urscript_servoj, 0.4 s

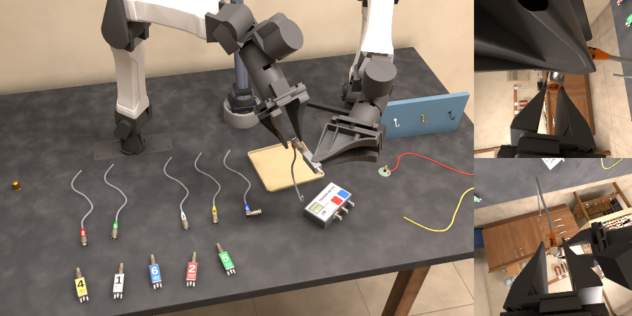R joints 52 6 82 46 109 34, 357 23 238, 67 33 -66, -25 94 21, 29. L joints 22 -10 129 -18 73 79, 430 50 247, 75 -63 -19, -6 22 -97, 19. Camera 1065 -229 939, -69 14 -71, 20 98 0
servoj([0.9009, 0.1013, 1.4391, 0.8080, 1.9013, 0.5928]) # right
rq_move(156) # right
servoj([0.3856, -0.1682, 2.2439, -0.3058, 1.2671, 1.3834]) # left
rq_move(190) # left

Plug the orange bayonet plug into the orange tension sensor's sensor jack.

servoj([0.9006, 0.1303, 1.3847, 0.8272, 1.9013, 0.5792]) # right
rq_move(224) # left
